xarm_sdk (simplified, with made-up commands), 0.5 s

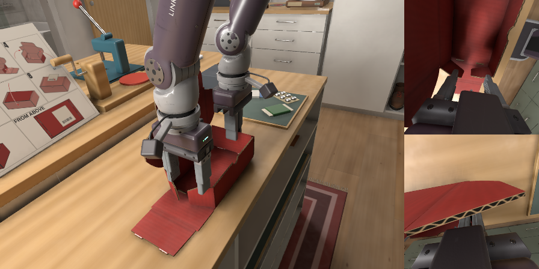R 446 -76 65, 0 0 -100, -2 -100 0, 9. L 449 115 69, 0 -1 -100, -100 3 0, 61. Base. Camera 206 411 407, 48 -70 -53, -85 -52 -7
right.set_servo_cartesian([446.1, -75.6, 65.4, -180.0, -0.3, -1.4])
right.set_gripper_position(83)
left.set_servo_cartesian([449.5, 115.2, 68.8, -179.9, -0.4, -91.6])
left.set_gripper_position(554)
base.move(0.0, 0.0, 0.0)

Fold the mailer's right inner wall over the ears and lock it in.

right.set_servo_cartesian([445.9, -75.6, 52.9, -179.9, -0.3, -0.9])
right.set_gripper_position(47)
left.set_servo_cartesian([447.8, 115.3, 60.4, -179.2, 0.0, -91.5])
left.set_gripper_position(559)
base.move(-0.1, 0.0, 0.0)
